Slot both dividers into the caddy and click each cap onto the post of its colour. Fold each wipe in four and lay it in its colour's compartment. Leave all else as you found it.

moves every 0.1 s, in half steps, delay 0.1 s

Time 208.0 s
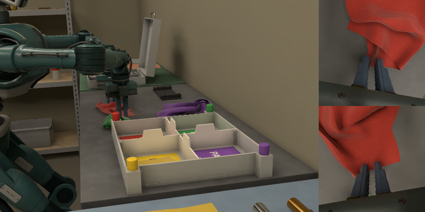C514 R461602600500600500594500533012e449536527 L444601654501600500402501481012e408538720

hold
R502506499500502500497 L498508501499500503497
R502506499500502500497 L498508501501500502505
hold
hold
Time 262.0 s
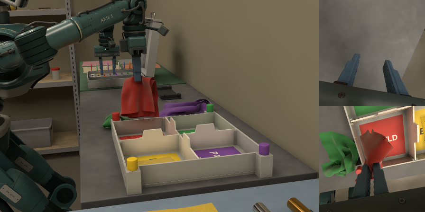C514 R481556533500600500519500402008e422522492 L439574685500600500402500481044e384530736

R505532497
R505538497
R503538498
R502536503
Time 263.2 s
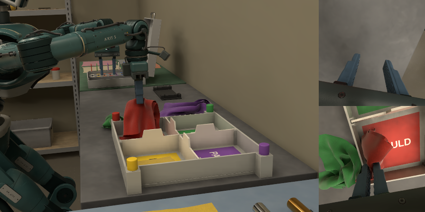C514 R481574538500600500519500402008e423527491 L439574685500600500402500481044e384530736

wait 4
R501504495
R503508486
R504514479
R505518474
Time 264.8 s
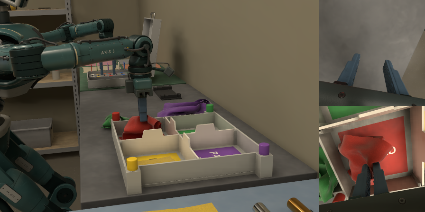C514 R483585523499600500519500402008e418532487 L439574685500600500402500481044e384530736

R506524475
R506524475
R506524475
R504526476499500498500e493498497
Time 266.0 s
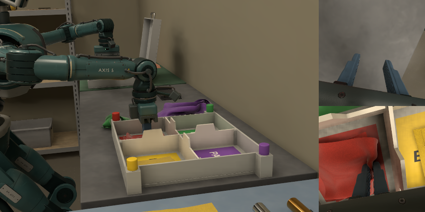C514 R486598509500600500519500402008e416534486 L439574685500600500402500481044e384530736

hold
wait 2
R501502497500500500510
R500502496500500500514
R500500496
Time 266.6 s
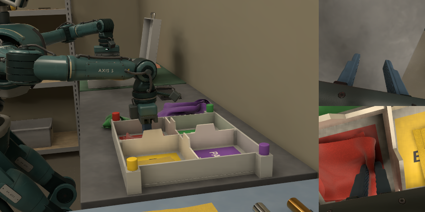C514 R486599509500600501519501402022e416534486 L439574685500600500402500481044e384530736

R501496497
R502494496
R501494495
hold
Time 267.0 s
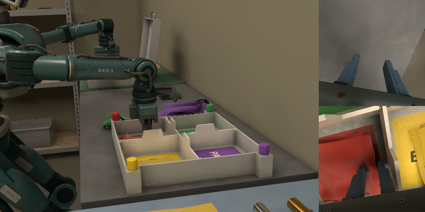C514 R486598508500600500519500402022e416534486 L439574685500600500402500481044e384530736

hold
hold
R500486500
R500468500
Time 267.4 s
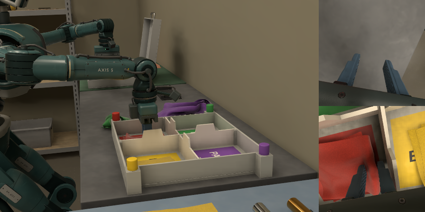C514 R486597508500600500519500402022e415534486 L439574685500600500402500481044e384530736

R500452500
R498442504500500500505
R493440511
R488442519498500501514
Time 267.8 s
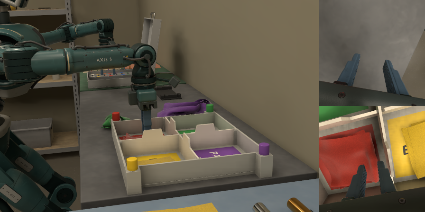C514 R486585509500600500519500402027e415532485 L439574685500600500402500481044e384530736

R483448529
R478450537500500500510
R474454539
R476454538501500502505
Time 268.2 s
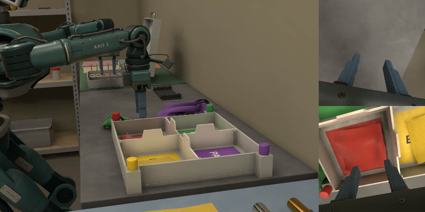C514 R481574516500600500519500402046e414530485 L439574685500600500402500481044e384530736

R481464530
R487474522500500500500
R493488511
hold
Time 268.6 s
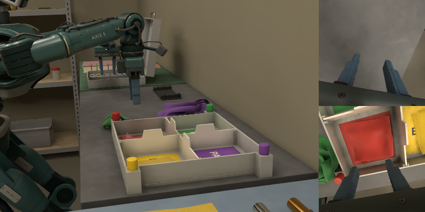C514 R478568521500600500519500402050e415529486 L439574685500600500402500481044e384530736

hold
R500500500
R501500502500498500500 L502500499
R501500513500492500500e505490504 L509500495500502500500
R503500528500484500500 L516500488500506500500
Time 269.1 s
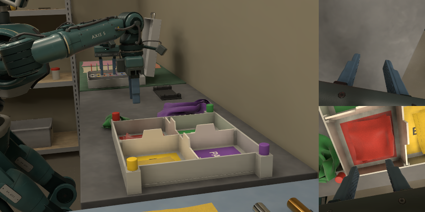C514 R478568522500600500521500402050e415528486 L439574685500600500402500482044e385530735

R504500545500476500500 L525500483500510500500
R503502555500468500500 L532500476500512500500
R503502555500466500500 L536500474500514500500
R500504551500464500500 L536500474499514498500
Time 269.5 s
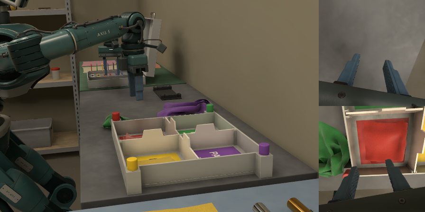C514 R479568532500600500542500409050e420526489 L446574680499600500400499490044e392529732

R499504549500464500500 L536500474499514498500
R499504549500464500500 L536500474500514500500
R501504548502466499500 L536500474502514499500
R499504549502466499500 L536500474502514499500e535490472
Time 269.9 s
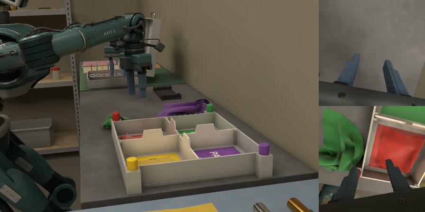C514 R479569543500600500565500424050e425526493 L454574674500600500400500501044e400529726

R498504548500464500500 L534500475500514500500
R498504548500464500500e523490523 L534500475499514498503
R499504549500464500500 L536502474499514498500
R500504547500466500500 L536500474500514500500
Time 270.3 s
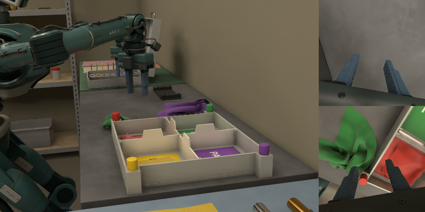C514 R479570554500600500583500444050e430524498 L461574669500600500401500512047e407528720

R500504547500466500500 L536500474500514500500
R500504547500464500500 L536500474500514500500
R499504549500464500500 L534500475500514500500
R499504549500466500500 L536500474499514498500
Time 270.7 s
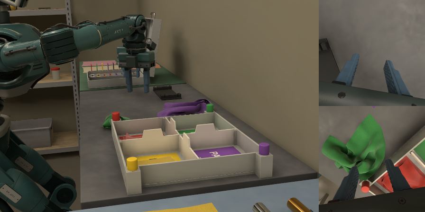C514 R479571564500600500595500468050e435524504 L469574663499600500403499522047e414528713

R499504549502466499500 L536500474499514498500
R500504547502464499500e521496531 L536500474500514500500
R500504547500464500500e520492533 L536500474500514500500
R500504547500466500500 L536500474502514499500
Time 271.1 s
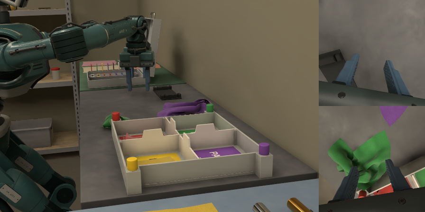C514 R479572574500600500600500494050e440523511 L477574657499600500406499533047e419528705

R498504548500466500500 L534498475501514497500
R498504548500464500500 L536498474499514498500
R499504549500464500500 L536500474500514500500
R500504547502466499500 L534500475500514500500
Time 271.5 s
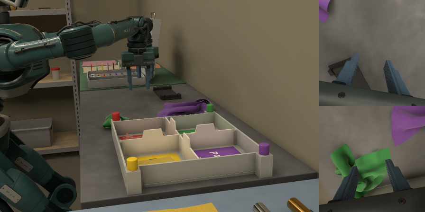C514 R479572585499600500598501521050e444523519 L484574651499600500410499543047e424528696

R499502538502472499500 L528500481499512498500
R499502526499480498500 L521500485499508498500
R499502514499490498500
hold
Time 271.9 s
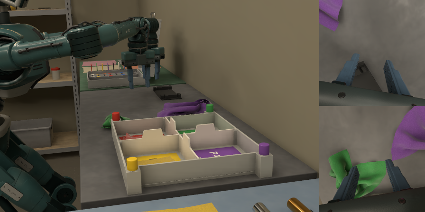C514 R479573591500600499593500536050e447524524 L489574648500600500412500548047e427528690

L500500500
hold
hold
B503496500
B508489500
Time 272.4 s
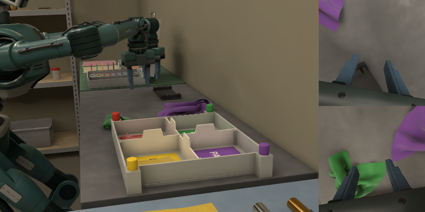C514 R479573591500600500593500536050e447524524 L489574648500600500412500548047e427528689

B513482500
B518476499
B522471499
B524468499
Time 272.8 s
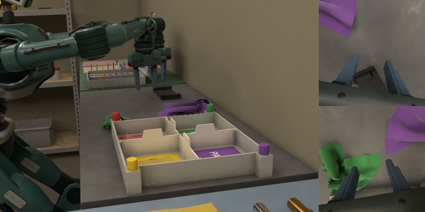C514 R488573582500600500593500536050e456524515 L498574639500600500412500548047e436528681

B524467499
B523468499
B520472499
B517477500
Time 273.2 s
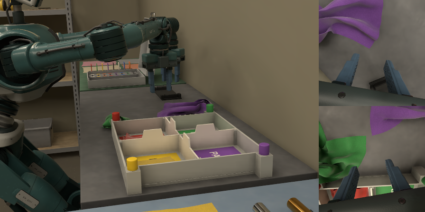C514 R501573570500600500594500535050e468524503 L511575627500600500413500549047e449528669

B512484500
B507491500
hold
R498498501500500500500
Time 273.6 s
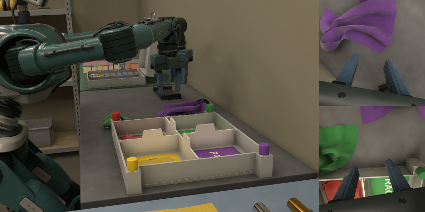C514 R505573566500600500594500535050e472524499 L515574623500600500413500549047e453528665

hold
hold
hold
L500510500500506500500
L499524503500512500500
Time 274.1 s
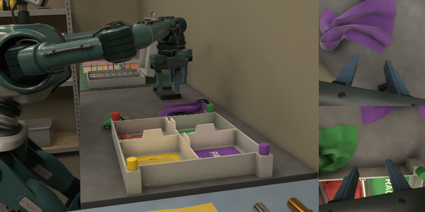C514 R505573566500600500594500535050e472524500 L515575623500600500413500549047e453528666

L499538503500518500500
L499546503500522500500
L498550504500524500500
L499552505500524500500
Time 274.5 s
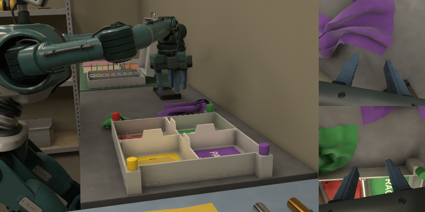C514 R505573566500600500594500535050e472524499 L515583624500600500421500561047e453533667

L499556503500518500500
L501556502500510500500
L500548500
L500538500
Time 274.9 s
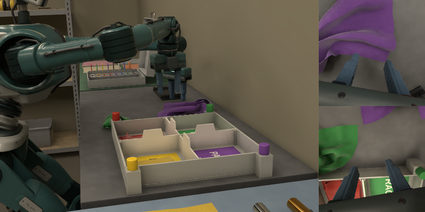C514 R505573566500600500594500535050e472524499 L515595625500600500428500570047e453540667

L500524500e498506501
L500514500
L500508500
L500510500
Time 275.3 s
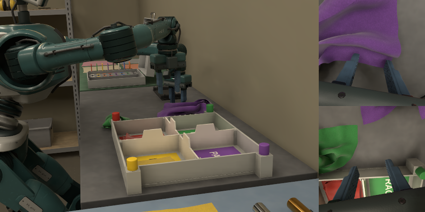C514 R505573566500600500594500535050e472524499 L515600624500600500428500570047e453541667

L500510500
L500508500
L500506500
hold
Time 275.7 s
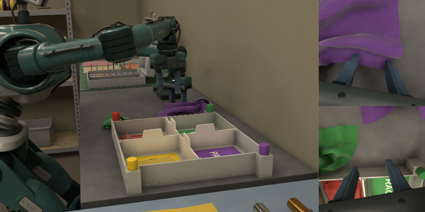C514 R505573566500600500594500535050e472524499 L515601624500600500428500569047e453542667

hold
L500506500500500500496
hold
hold
hold
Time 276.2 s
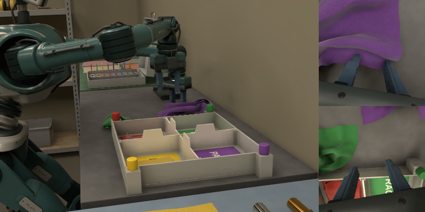C514 R505573566500600500594500535050e472524499 L515601624501600500428501569043e453542667

L498506501501500502494
hold
hold
hold
L500506500500500500495
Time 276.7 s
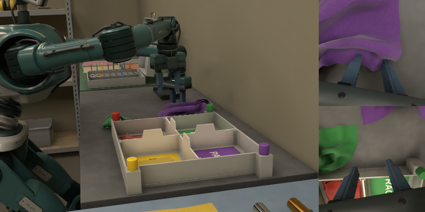C514 R505573566500600500594500535050e472524499 L515601624500600500428500570037e453542667

hold
hold
hold
L499506503501500502495
hold
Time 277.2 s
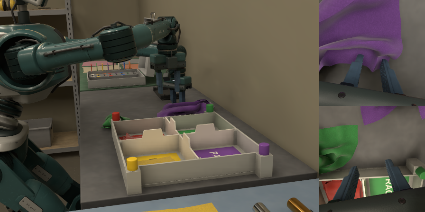C514 R505573566500600500594500535050e472524499 L515601624501600500428501570028e453542667

hold
hold
L500506500500500500495
hold
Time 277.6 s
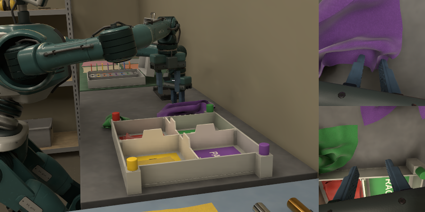C514 R505573566500600500594500535050e472524499 L515601624500600500428500570023e453542667

L498506501
hold
L498506501501500502495
hold
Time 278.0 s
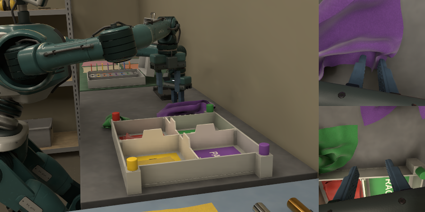C514 R505573566500600500594500535050e472524499 L515601624500600500428500570017e453542667

hold
hold
L500506500500500500495
hold
hold
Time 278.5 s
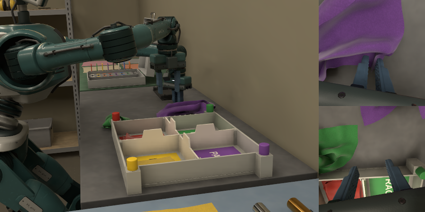C514 R505573566500600500594500535050e472524499 L515601624501600500428501570013e453542667

hold
L499506503501500502496
hold
L500506500500500500500
hold
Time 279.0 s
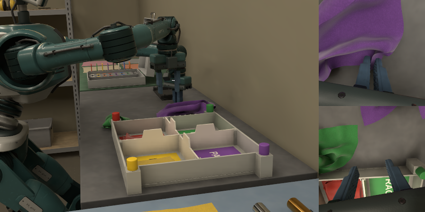C514 R505573566500600500594500535050e472524499 L515601624500600500428500570008e453542667

L500506500500500500495
hold
hold
hold
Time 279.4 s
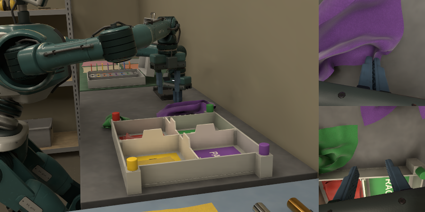C514 R505573566500600500594500535050e472524499 L515601624500600500428500570002e453542667

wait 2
R500504507 L498496504
R501506513 L494488506500498500500
R501508521 L490480511500492500500
R499510526 L487480513500486500500
R499512529 L485488514500478500500
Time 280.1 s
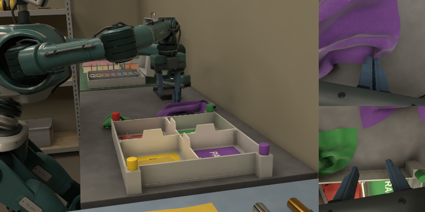C514 R505574570500600500594500535050e474524503 L513598626501600500426500567002e451540671

R499514529 L483496515501472502500
R498514527 L482500513501470502500
R498516527500498500500 L482502513500468500500
R498518524500496500500 L483502515500468500500e487494524
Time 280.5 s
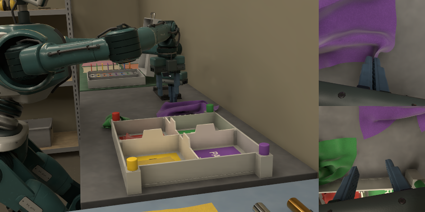C514 R504577576500600500593500536050e475526508 L509597629500600500413500550002e449540675

R498518524500494500500 L483500515500470500500
R497520523500494500500 L485498514500470500500
R496520524500494500500 L482500513500470500500
R497520523502494499500 L483500515498470501500
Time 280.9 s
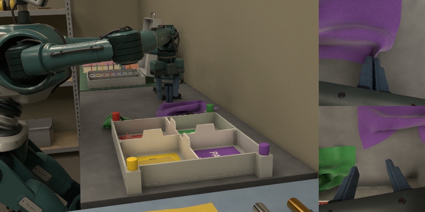C514 R504581581500600499592500539050e477528512 L506597632501600500404500528002e447539680

R497522523502494499500 L483500515498470501500
R497522523500494500500 L483500515501468502500
R497520523500494500500 L484500512501470502500
R497516518500496500500 L486500511500476500500
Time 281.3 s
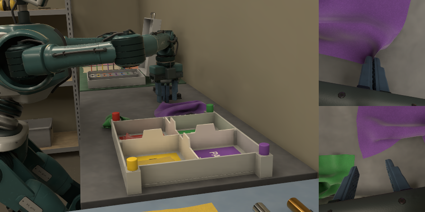C514 R503586586500600500590500544050e478530516 L502597635500600500400500505002e444540684

R498512513500498500500 L491502508500484500500
R500506507 L496502505500490500500
L498500501
hold
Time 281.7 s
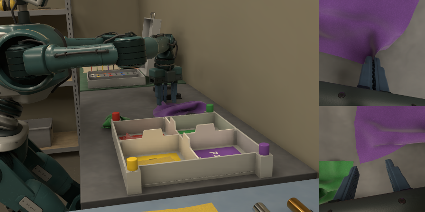C514 R503588588500600500589500545050e478531518 L500597637500600500400500494002e443540686

hold
hold
hold
R498510501500492500500e499496498
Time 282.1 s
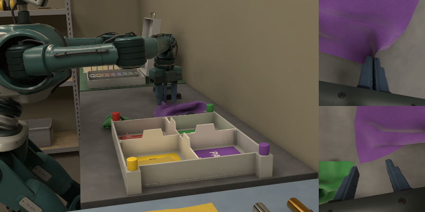C514 R503588588500600500589500545050e478531518 L500597637500600500400500494002e443540686

R497522502500486500500
R497532502500490500500
R498538501500496500500
R500542500
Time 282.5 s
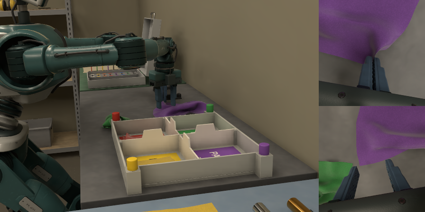C514 R502593589500600500586500551050e478533518 L500597637500600500400500495002e443540686

R500542500
R500530500
R500516500
R500510500
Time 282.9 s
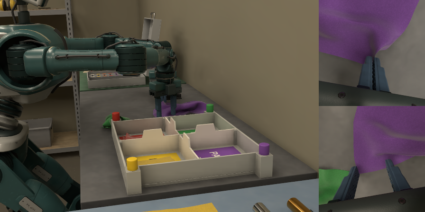C514 R502600589500600500586500551050e478537519 L500597637500600500400500495002e443540686

R500510500
R500510500
R500508500
R500508500500500500497
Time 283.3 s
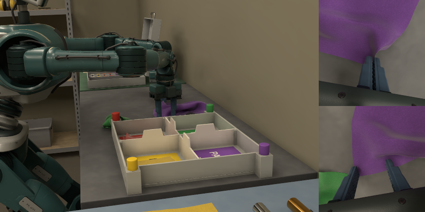C514 R502602589500600500586500551050e478538519 L500597637500600500400500495002e443540686

R500508500500500500496
R500508500500500500509
hold
hold
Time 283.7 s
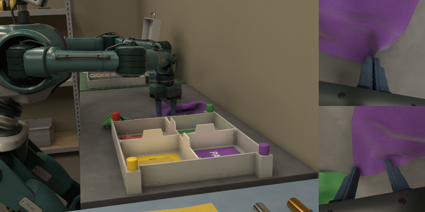C514 R502602589500600499586500551048e478538519 L500597637500600500400500495002e443540686

hold
R500508500502500499494
hold
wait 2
R500508500500500500495
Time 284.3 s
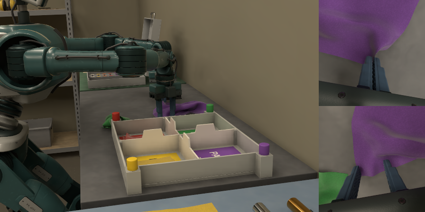C514 R502602589500600500586500551043e478538519 L500597637500600500400500495002e443540686

hold
R502510499
hold
R500510500502500499494
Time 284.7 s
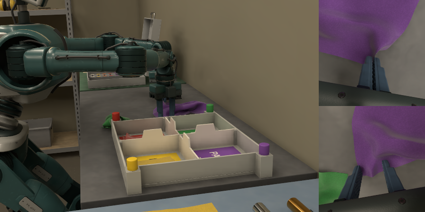C514 R502602589500600500586500551038e478538519 L500597637500600500400500495002e443540686

R500508500
hold
hold
R502508499500500500495
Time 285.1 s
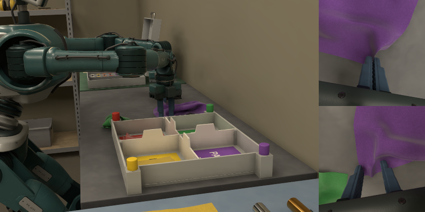C514 R502602589500600500586500551032e478538519 L500597637500600500400500495002e443540686

hold
R500510500
hold
R499510498500500500495
R499508498
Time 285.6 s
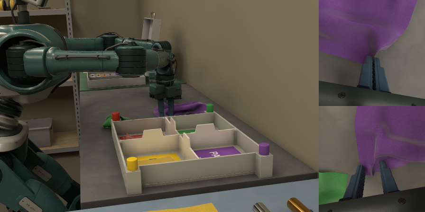C514 R502602589500600500586500551023e478538519 L500597637500600500400500495002e443540686

hold
hold
R502508499500500500495
hold
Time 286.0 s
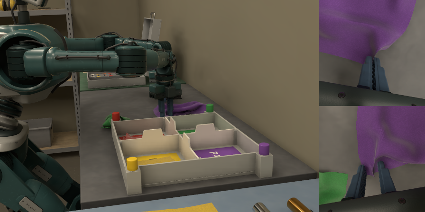C514 R502602589500600500586500551018e478538519 L500597637500600500400500495002e443540686

R500510500
hold
R499510498501500502495
R499508498
hold
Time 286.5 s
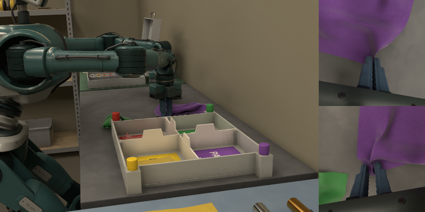C514 R502602589500600500586500551013e478538519 L500597637500600500400500495002e443540686

hold
R500508500500500500496
hold
R500510500
hold
